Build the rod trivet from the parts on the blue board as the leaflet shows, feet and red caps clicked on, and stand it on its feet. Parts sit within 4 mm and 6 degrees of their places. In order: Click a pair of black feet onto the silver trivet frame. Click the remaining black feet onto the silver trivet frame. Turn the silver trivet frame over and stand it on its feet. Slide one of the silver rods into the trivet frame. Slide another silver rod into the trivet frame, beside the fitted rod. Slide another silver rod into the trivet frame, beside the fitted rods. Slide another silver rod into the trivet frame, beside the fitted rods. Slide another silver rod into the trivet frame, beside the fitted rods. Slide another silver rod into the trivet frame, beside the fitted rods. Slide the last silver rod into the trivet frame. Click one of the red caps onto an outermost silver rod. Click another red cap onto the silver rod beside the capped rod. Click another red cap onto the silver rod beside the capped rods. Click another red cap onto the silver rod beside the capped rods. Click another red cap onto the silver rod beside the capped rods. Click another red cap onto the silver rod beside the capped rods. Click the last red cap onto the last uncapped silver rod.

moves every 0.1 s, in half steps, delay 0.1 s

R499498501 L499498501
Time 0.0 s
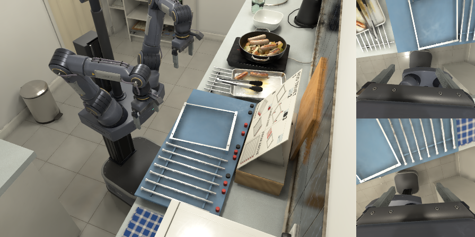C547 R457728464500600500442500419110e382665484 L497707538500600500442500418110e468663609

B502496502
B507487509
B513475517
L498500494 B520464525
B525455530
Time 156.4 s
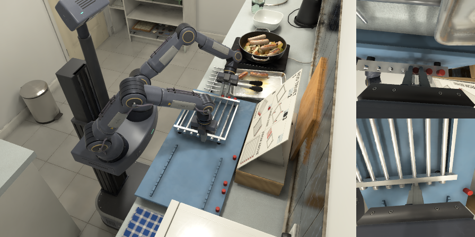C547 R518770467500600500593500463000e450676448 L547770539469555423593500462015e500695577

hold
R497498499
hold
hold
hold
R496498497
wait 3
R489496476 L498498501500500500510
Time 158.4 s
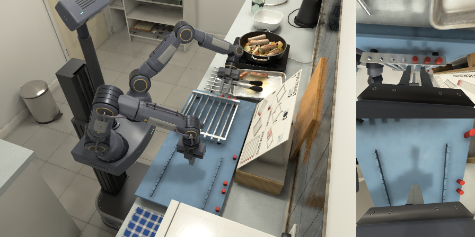C547 R501762425500600500593500463000e430669430 L548761537469560426590494457027e497690575

R481490458 L498482437515520474500
R491494480 L498486437516520471500
L498486437516520471500
L497486436514520472500
L500486436514520472500
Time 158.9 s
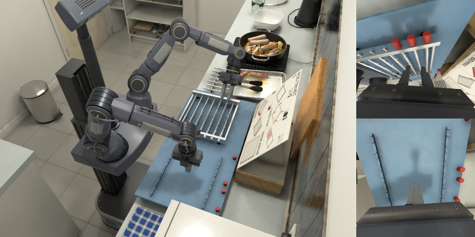C547 R499760419500600500593500463000e428669428 L548757520474577441577480439027e492682566

L500486436514520472500
L499488435516520471500
L500492436514520472500
L500494436514520472500
L501496436516520471500
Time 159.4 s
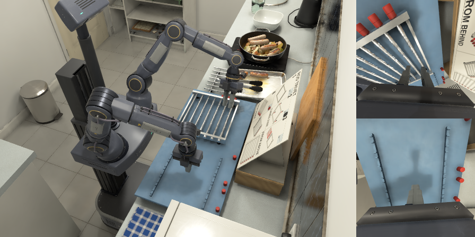C547 R499760419500600500593500463000e428669429 L549755503486589457557472423027e489677558

L500498438514520472500
L501500436514522472500
L501504436514520472500
L501506436516520471500
L502508437516520471500
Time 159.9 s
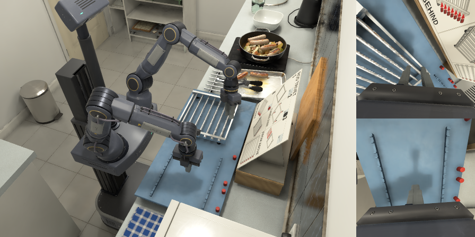C547 R499760419500600500593500463000e428669429 L550756486503596471534471410027e487675547

L501510436513520470500
L503512435513520470500
L501516436514520472500
L501518436514520472500
L501520436516522471500
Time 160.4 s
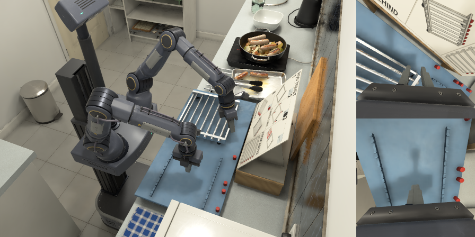C547 R499760419500600500593500463000e428669429 L551760469523595481510478403027e485676533

L503518435516522471500
L504518436514520472500
L503518435513520470500
L501518436513520470500
L500516438512520473500
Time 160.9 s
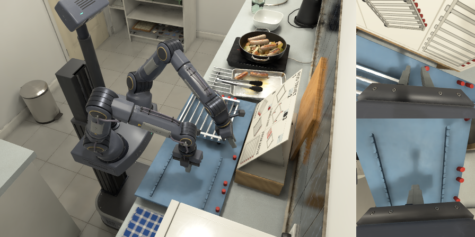C547 R499760419500600500593500463000e428669429 L552765451544589487487492401027e481680515

L502512453511514478500
L501508468508510485500
L500502484
hold
hold
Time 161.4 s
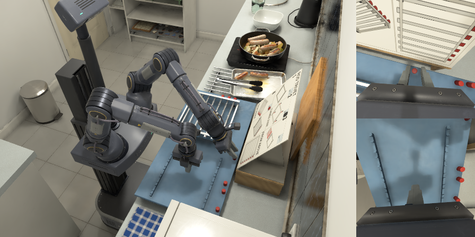C547 R499760419500600500593500463000e428669429 L552767443553584488479500402027e478683506

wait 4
R498498505 L498500505
hold
L500498504
hold
hold
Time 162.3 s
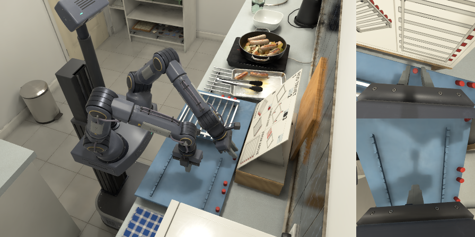C547 R499760420500600500593500463000e428669429 L553767444553584488479500402027e479683507

L498514501
L498530501
L499538503
L499532503
L496516502
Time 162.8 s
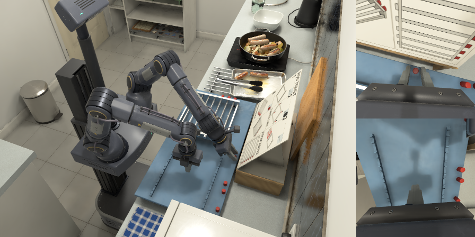C547 R499760420500600500593500463000e428669429 L553775444553584488479500402027e479685504

hold
hold
L499498503500500500473
hold
hold
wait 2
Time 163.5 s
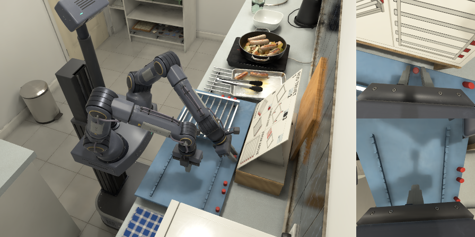C547 R499760420500600500593500463000e428669429 L552775444553584488479500402017e479686504

hold
hold
hold
L499470503
L498444505
L495436528494494510500
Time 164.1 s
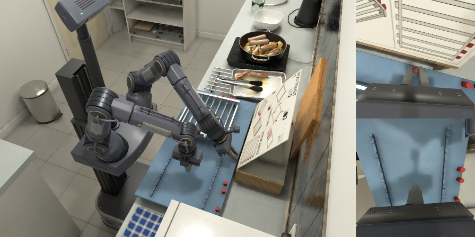C547 R499760419500600500593500463000e428669429 L553769444553584488479500402015e479683506

L492452552490486519500
L493470570487480526500
L490484574486480528500
L491490575485480531500
L491492575484478529500
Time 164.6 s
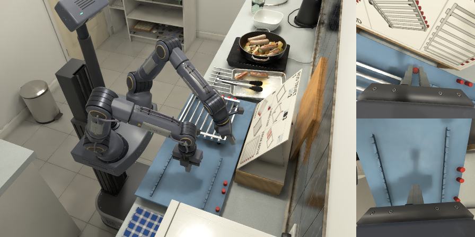C547 R499760420500600500593500463000e428669429 L551762460536592485496486401015e482677524

L491490575484478529500
L490490574484480529500
L489490572487480530500
L489492572486478528500
L491492571486480528500
